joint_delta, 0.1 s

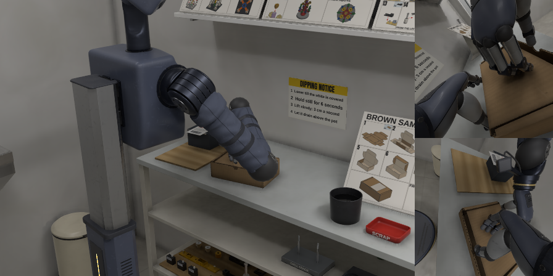R joints 34 16 -55 107 38 -87 4, 420 11 82, -12 -20 -97, 50 83 -24, 39, tips 15 19 124, 21 73 125, 4 75 125, -13 75 122, -27 77 110. L joints 80 33 -124 83 -8 11 84, 543 59 42, 9 -23 -97, -35 90 -24, 96, tips 15 12 123, 22 -104 125, 4 -106 125, -12 -107 122, -28 -104 102. Torso joints 841. Base. Camera -806 -1396 878, 58 73 -36, 77 -63 -4

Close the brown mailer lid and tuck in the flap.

R502499499500503494500505t500500500i501507501m500503501l500500500 L500501500500500500500500t500500500i500498500m500500499r500500500l500500501 B500500500
